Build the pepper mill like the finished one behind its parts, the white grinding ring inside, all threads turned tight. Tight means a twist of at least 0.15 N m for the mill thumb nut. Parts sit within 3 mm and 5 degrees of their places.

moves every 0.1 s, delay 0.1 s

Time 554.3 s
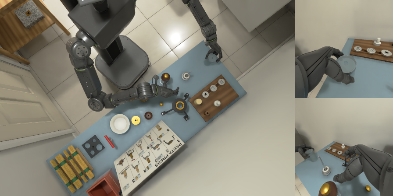C584 R542763296542572556580501440062t512502604i520576605m505577605r492534555l482533550e436762273 L611794345485581443403500525061t513497605i520423605m505424605r492466555l482467550e553753439

L499499501i500506500m500505500
Lt500503499i500505500m500505500
Lt500503500i500501500m500501500
Lt501485499i500507500m500507499r500500499l501500499
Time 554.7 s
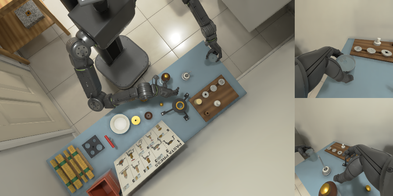C584 R542763296542572556580501440062t512502604i520576605m505577605r492534555l482533550e436762273 L611794346485581443403500525051t513494605i520430605m505430605r492466555l482467550e553753439

Lt502467494i499515499m500514497r500500497l501500498
Lt503457487i498521496m499520494
Lt503460488l501500498
Lt503460487i498523495m499523493r500500498l500500498
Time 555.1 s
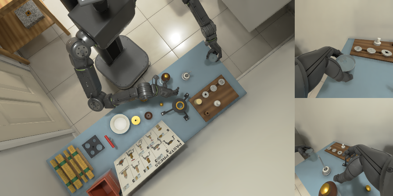C584 R542763296542572556580501440062t512502604i520576605m505577605r492534555l482533550e436762273 L611794346485581443403500525046t513490605i520432606m505431605r492466553l482467548e553753439

Lt503465490i499519496m500519495r500500498
Lt502472494i499515498m501515497r500500498l500500498
L498494500t501480496i499511498m501510498r500500498
L497485500t500485498i499508499m500508499r500500498l500499498
L493473498t500489498i500506499m500506499r500500498
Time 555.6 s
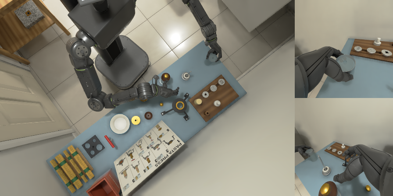C584 R542763296542572556580501440062t512502604i520576605m505577605r492534555l482533550e436762273 L611794346485581443403500525046t513491605i520432605m505431605r492467551l482467546e553753439

L486462495t500490499i500505499m500505499r500499498l500499498
L476454491t500487499i500507500m500507499
L466451487t501480497i499510499m500510498l500499499
L458451484t502471494i499514498m500514497r500499499
